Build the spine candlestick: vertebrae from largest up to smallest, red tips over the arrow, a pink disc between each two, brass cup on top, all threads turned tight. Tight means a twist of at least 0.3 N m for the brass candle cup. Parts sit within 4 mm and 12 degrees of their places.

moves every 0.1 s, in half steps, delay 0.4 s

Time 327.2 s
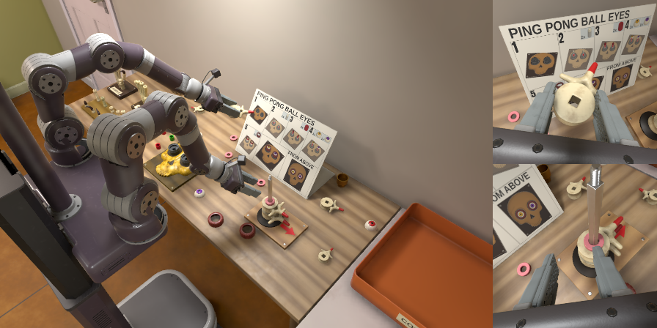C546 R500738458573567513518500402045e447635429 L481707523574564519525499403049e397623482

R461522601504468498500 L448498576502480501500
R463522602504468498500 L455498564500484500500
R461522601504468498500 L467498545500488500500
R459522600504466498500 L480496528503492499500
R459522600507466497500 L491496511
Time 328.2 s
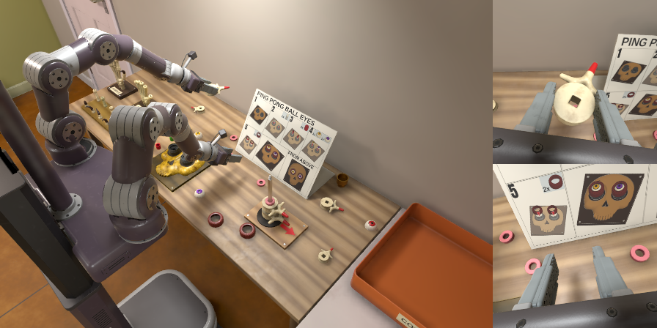C546 R479751513558561554568499427045e438656446 L458707558566564540552500415049e389624494

R492502516
R498498503
hold
R501496498500500500500
hold
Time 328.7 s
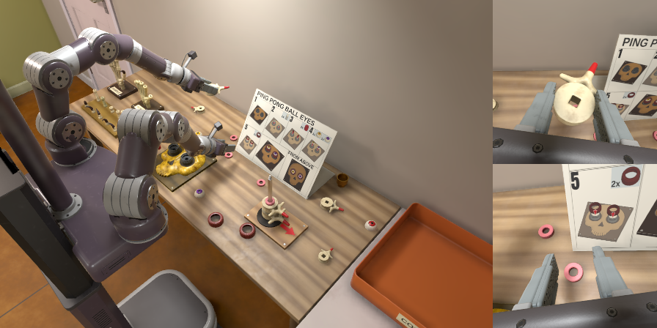C546 R471755531547559566581500442045e437666451 L458708559565564540553500415049e389624494

hold
hold
hold
R502498497 L500496496
R503498495
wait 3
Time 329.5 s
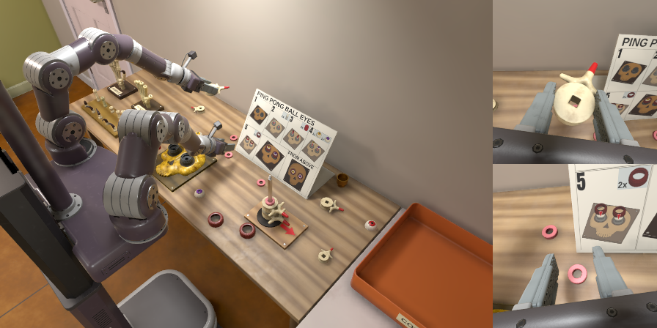C546 R471755532547559566582500442045e437667451 L458708558565564540553500415049e389624494

R501510503
R501524510
R502540513
R499546513
R497546508
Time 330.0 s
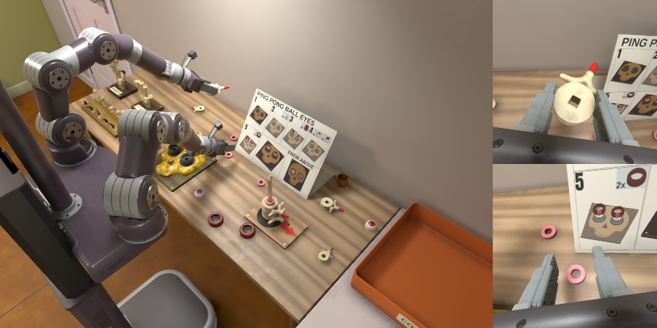C546 R472755532547558566582500442045e437667451 L458707558565564540553500415049e389624494

R499538502 L500496496
R499528497
R500518496
R499508497
hold
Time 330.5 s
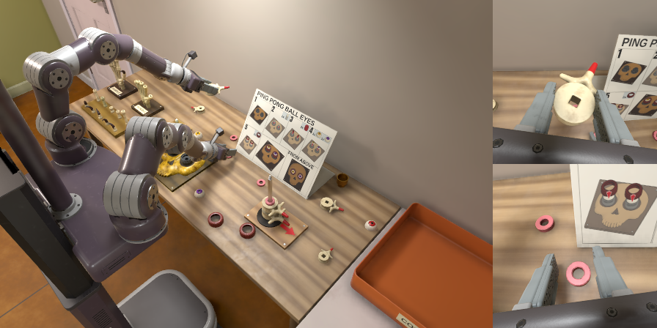C546 R472767536547559566582500442045e437678453 L458707558565564540553500415049e389624494

hold
hold
R499502497
R499500497497500501495
hold
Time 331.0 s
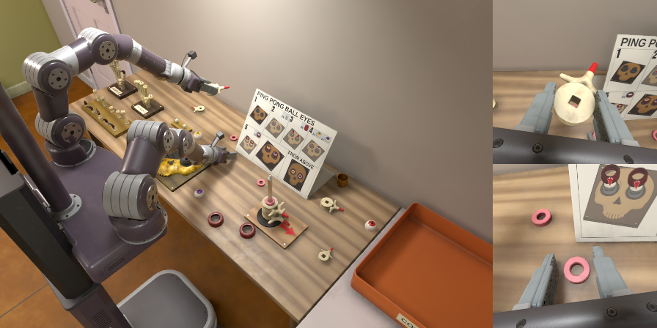C546 R472770535547558567582500442045e437683453 L458707558565564540553500415049e389624494

R502500497500500500495
hold
R502500497500500500495
hold
R500500496500500500495 L501498498
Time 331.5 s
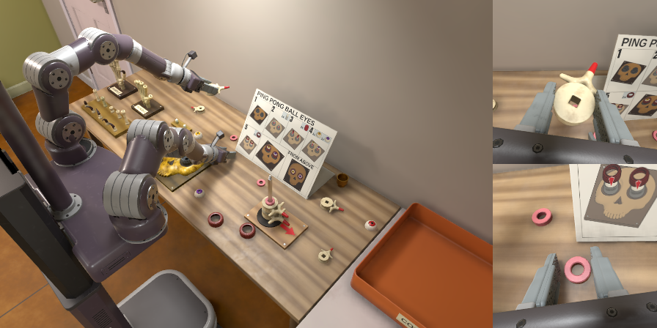C546 R471770536546559566582500442036e437682453 L458707558565564540553500415049e389624494

hold
R499496497
R499484497
R500466496
R504452486500502500500
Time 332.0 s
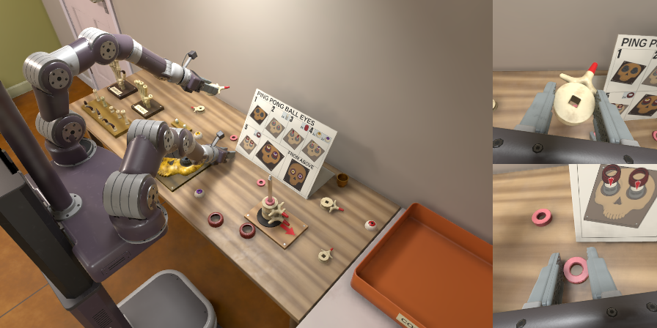C546 R472770536546558567582500443032e437683453 L458707558565564540553500415049e389624494

R510444473500508500500
R520446444500516500500
R529452419498522499500 L501498494
R535456402498526499500 L505496480502504501500
R538458394498528499500 L512496462502508501500
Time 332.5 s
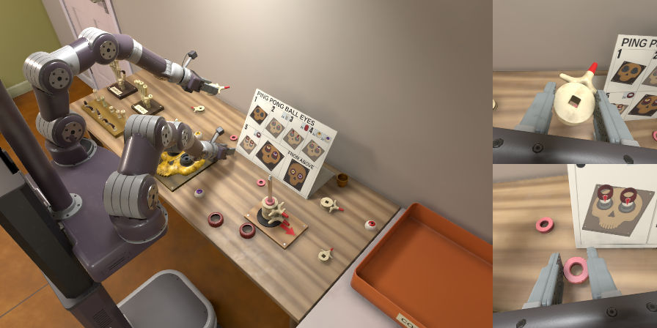C546 R472763534547559566581500442032e438676453 L458707558565564540553500415049e389624494

R537460391501530498500 L521496440500512500500
R537462391501530498500 L531498420500518500500
R537462391498530499500 L536498405500522500500
R539462392498532499500 L538498397500522500500
R537462391498532499500 L538496394498522499500
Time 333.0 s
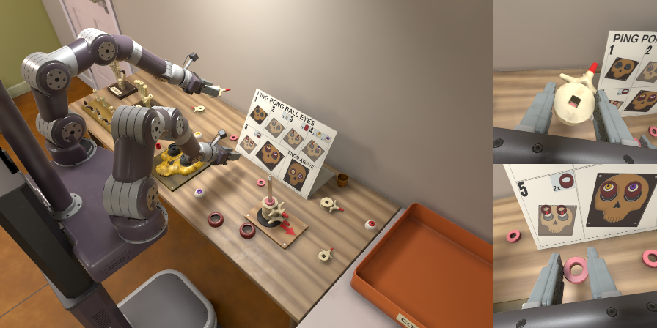C546 R480751511559559555568500426032e438658446 L460707553566564538549500413049e389623492

R535462390498530499500 L538498394498524499500
R535462390499530497500 L538498394499524497500
R535462390499530497500 L538498394500524500500
R535460390498530499500 L538498394500524500500
R534460392498532499500 L538498394500526500500
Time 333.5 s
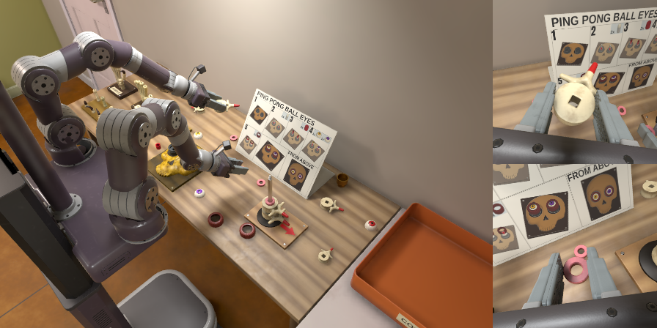C546 R489741482571559537546501411032e440644436 L470707527572564525532500405049e390622482

R534462392498532499500 L536498393498524499500
R533462391498530499500 L536498393498524499500
R531462390499530497500 L535498395500524500500
R531462390499530497500 L536496393500524500500
R533460391498530499500 L538496394498524499500
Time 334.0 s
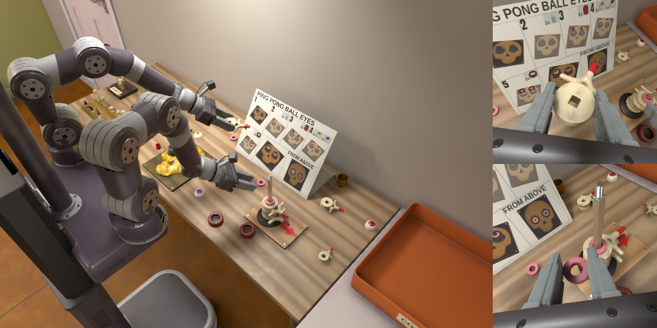C546 R499731454579559517521500402032e443633424 L480707499576564508510501401049e392621473

R532460392498530499500 L535498395498524499500
R530462391498532499500 L532498395498524499500
R529460393498532499500 L535496395499524497500
R529460393498530499500 L534498396501524498500
R528462395498530499500 L534498396500524500500
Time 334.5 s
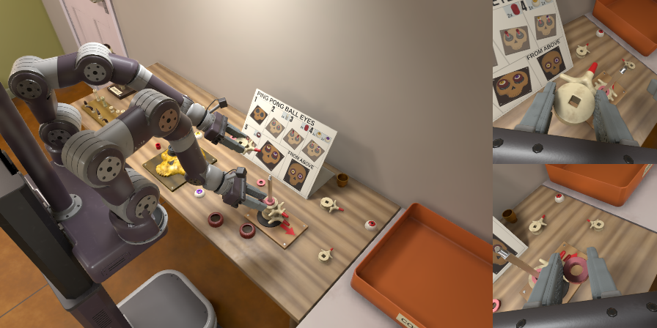C546 R508721425580559496495500400032e446623411 L489707471576565492489500401049e397621465

R526464401498528499500 L530496406498522499500
R522466412498524499500 L525496419498518499500
R515474434499518497500 L516496440498514499500
R509482459499514497500 L510498461500510500500
R504488479 L504498482
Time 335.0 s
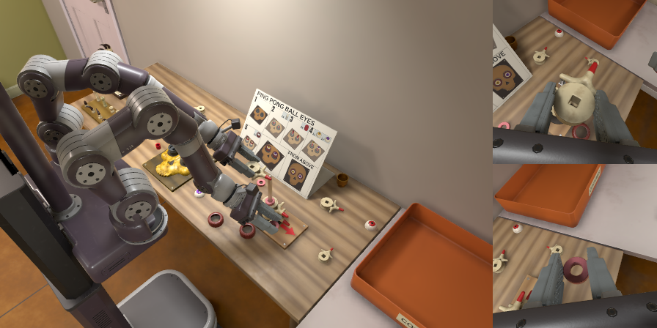C546 R516711396577559475469500405032e449614400 L499707443572565476468501405049e405623457

hold
hold
hold
hold
hold
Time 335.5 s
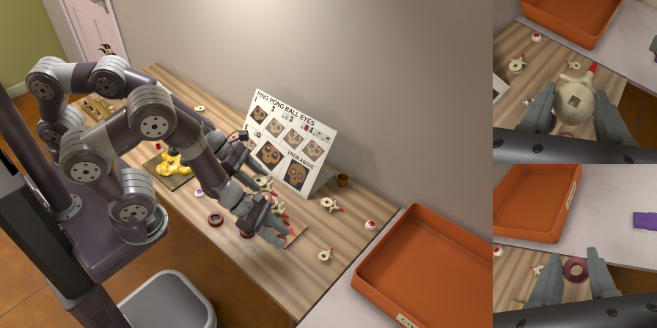C546 R519707383573559466458500409032e450610395 L503707432570565469459501409049e410624452

R496500502 L495498504
R495500504
Re553478517
hold
L497498501
hold
L502498508
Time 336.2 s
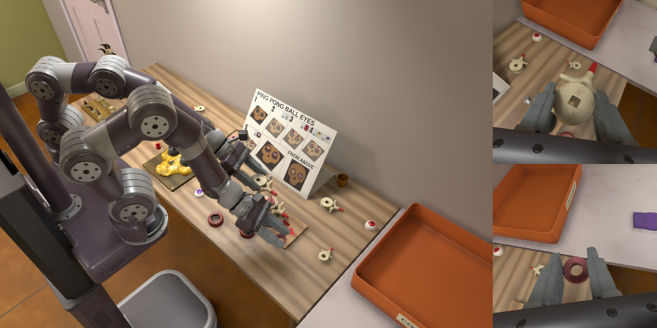C546 R519707384574559466458500409032e450610395 L502707432570565469459500409049e410624453

R497496501 L507500519
L515504533
L524506545498500499500
L526508549
L524508548
L518504539
L512502526
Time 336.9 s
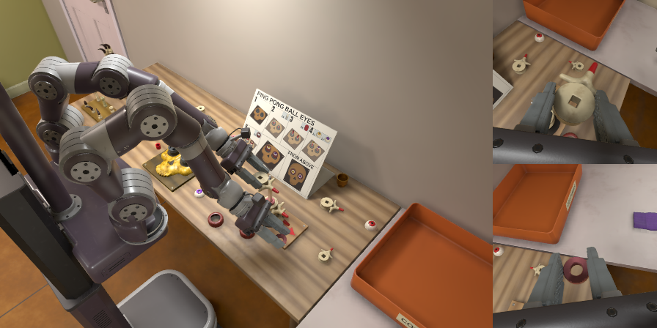C546 R519707383574559466458500409032e450610395 L505708436570565469459500409049e412625455

L504508512
L498518503
L497520501
L497520501
L497514501
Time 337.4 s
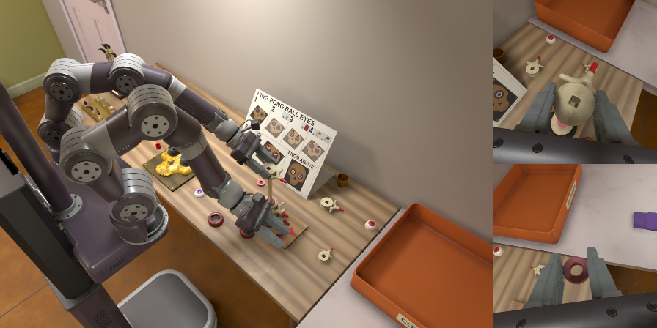C546 R519707384573559466458500409032e450610395 L511710447570564468459500409049e418628461

hold
hold
hold
hold
hold
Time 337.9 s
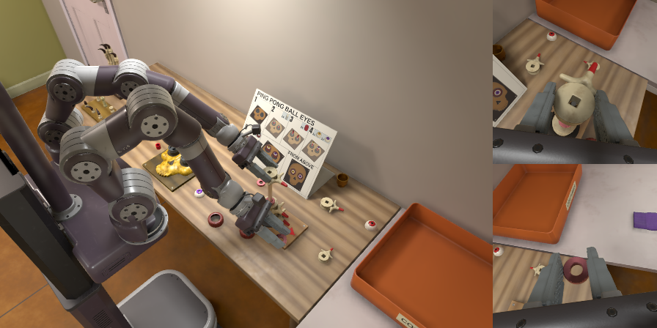C546 R519707384573559466458500409032e450610395 L511716447570564468459500409049e420632461

L494496501
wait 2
L494514501
L494534501
L494558501
L493580503
L493584503
L493578503
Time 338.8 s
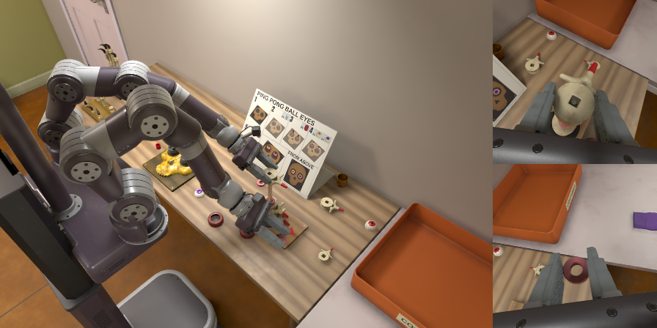C546 R519707383574559466458500409032e450610395 L511718447570564468459500409049e420633461

L492562502
L493542503
L493528503
L493522503
hold
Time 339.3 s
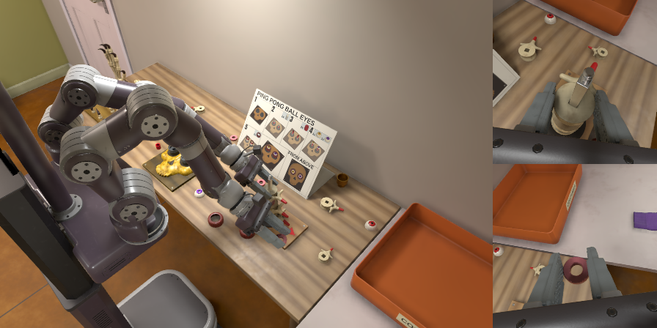C546 R519707384573559466458500409032e450610395 L512738447570563468459499409049e423649461

L493504503500500500514
hold
hold
hold
hold
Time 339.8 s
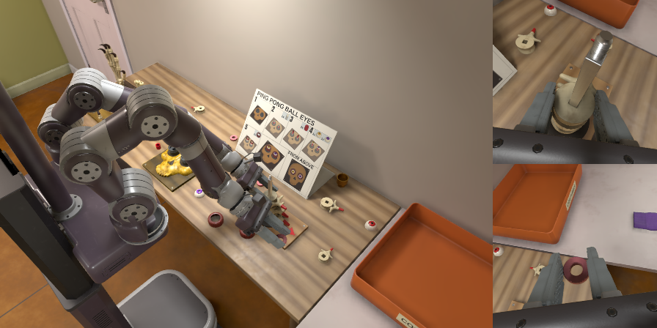C546 R519707383573559466458500409032e450610395 L512744447570564468459500409049e424656461

hold
hold
R490498515500494500500 L482486506
R485498535500488500500 L469474512
R477496556500482500500 L460462520
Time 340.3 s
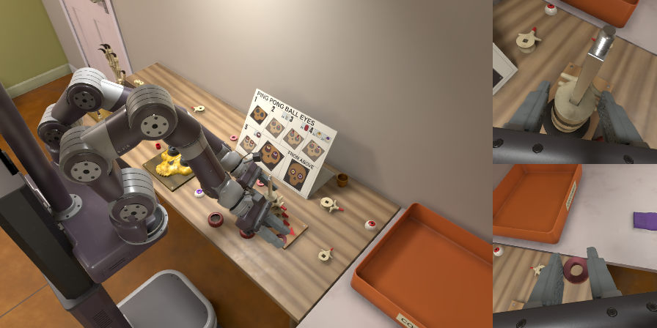C546 R519707384573559466458500409032e450610395 L511744447570564468459500409063e424656462

R470496575502474501500 L455460526
R466498589502468501500 L464478539
R463498597500464500500 L479502553499502497495
R464498603500464500500 L492526573
R463500604502464501500 L502544588499502497495
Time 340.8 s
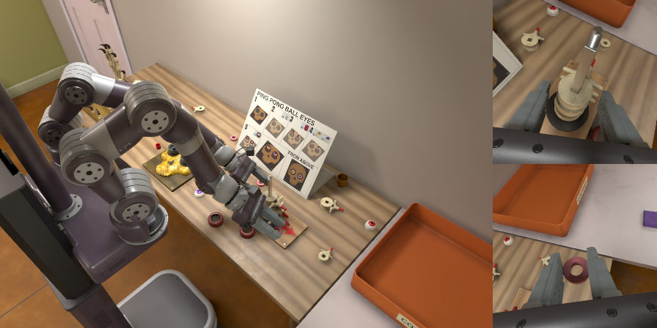C546 R516707393576559473467500406032e449609397 L505739450570564468459500409063e420650463

R462500603502464501500 L509552592498502496500
R460498602502462501500 L511556592499500494495
R463498594502466501500 L511552585499500494500
R468498579502472501500 L510546572499500494497
R475498560500478500500 L507534554
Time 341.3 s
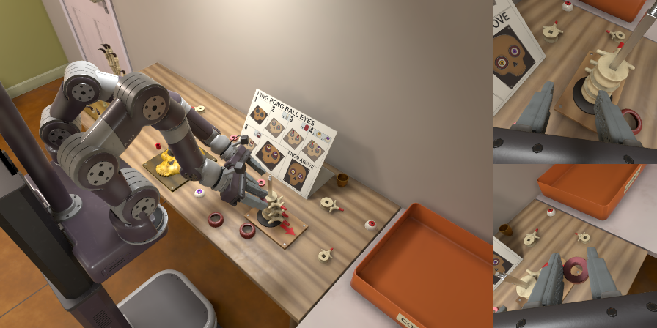C546 R507707419581559498498500400032e444608404 L502744468571562467458500409053e419652473

R483498539500484500500 L506522536
R490498520 L503508518
hold
hold
hold
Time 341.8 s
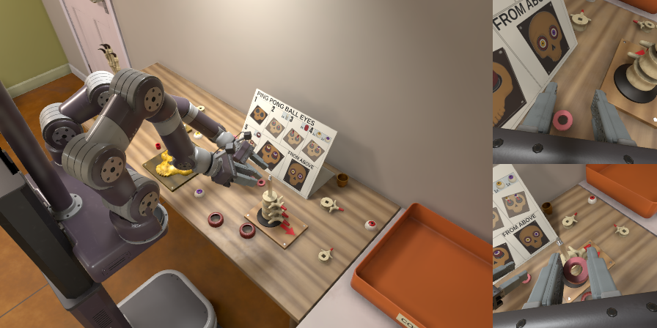C546 R499707441579559518523499403032e440608409 L506756487573559465457499410045e422670486

hold
hold
hold
L501500498
hold
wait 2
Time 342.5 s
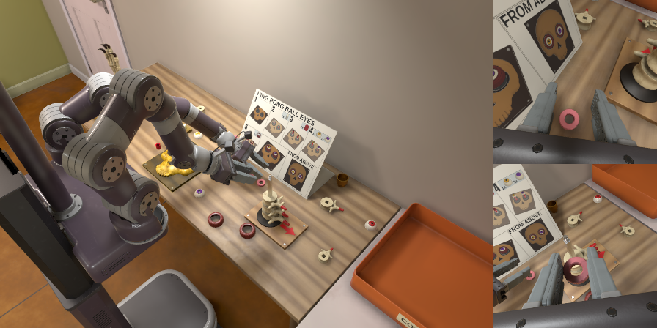C546 R498707442578559520525500403032e440608410 L506757489573559465457500410045e422672488

R510500504501498503500
R521502511500498504500
R535506519499500506500
R546508524497500508500
R551508524497500508500
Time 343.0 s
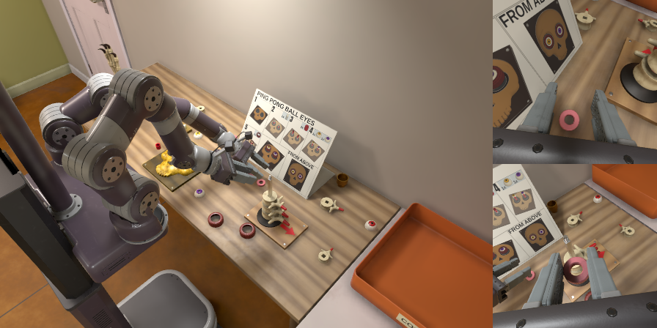C546 R498707442578559520525500403032e440608410 L506757489573559465457500410045e422673488

R548506525499498509500
R535506519500498507500
R521504511
R508510505500500500500
R501518503
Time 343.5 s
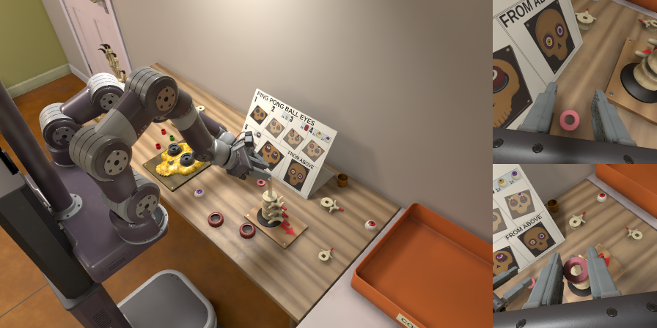C546 R510709448574565519526500403032e447610413 L507757489573559465457500410045e422673488

R497522501500500500500
R497522498
R497512498
hold
hold
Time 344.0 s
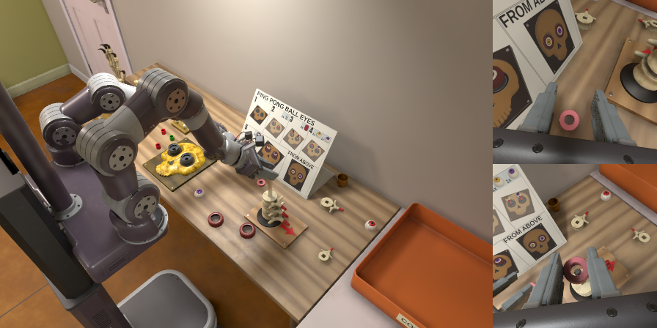C546 R515713451572567520526500403032e452612415 L506757489573559465457500410045e422673488

hold
hold
R498512499
R498528499
R498546499
R498560499
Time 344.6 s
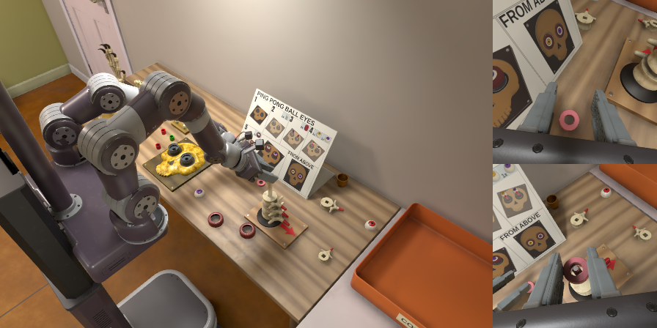C546 R515716450572567520526500403032e453615416 L506757489573559465457500410045e422673488

R498562499
R497556498
R497542498500500500500
R497530498
R497520498
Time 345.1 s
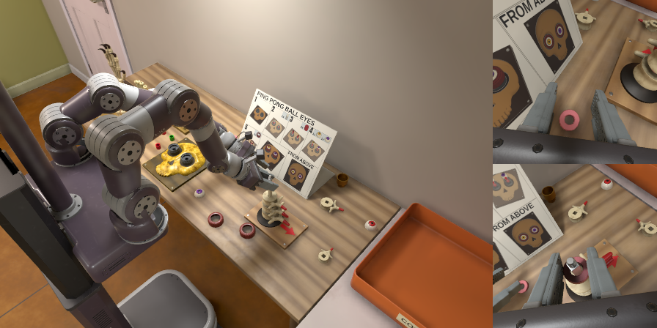C546 R515727450572567520526500403032e456623420 L507757489573559465457500410045e422673488

R497514498
R497508498
R497502498500500500514
hold
hold
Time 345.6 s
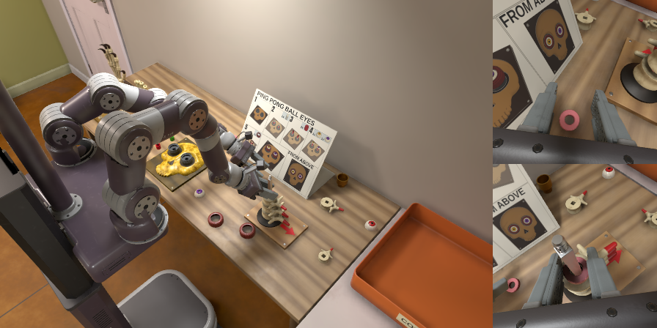C546 R515737450572567520526500403032e459632424 L507757489573559465457500410045e422673488

hold
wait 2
R486488496
R472474492
R460458489499500502500
R455444486
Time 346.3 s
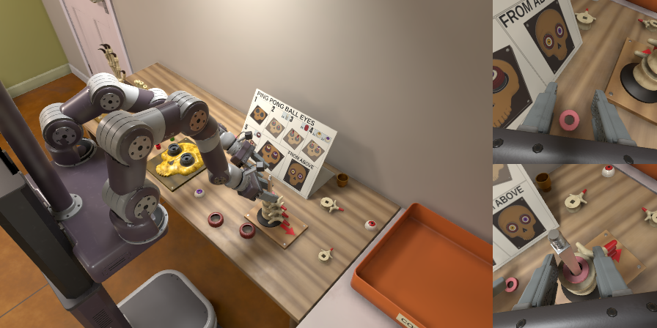C546 R515738450572567520526500403046e459633424 L507757489573559465457500410045e422673488

R470430491494496506500
R494420499489490510511
R522414507487482513500
R545416514487476513500
R562428517488470511500
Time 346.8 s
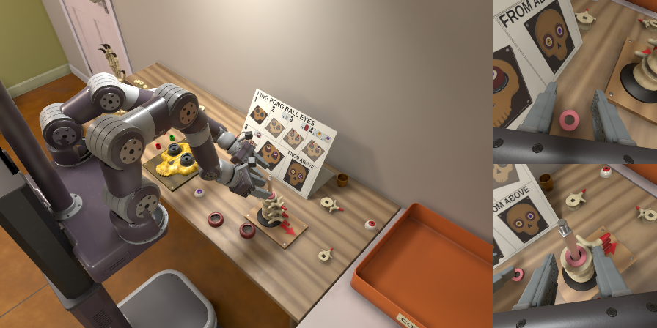C546 R507730448571568520526500404046e453625421 L507757489573559465457500410045e422673488

R568444519492466509500
R568464516494466506500
R563482509494466506500
R557498503496464507500e522546476
R548512495496464507500
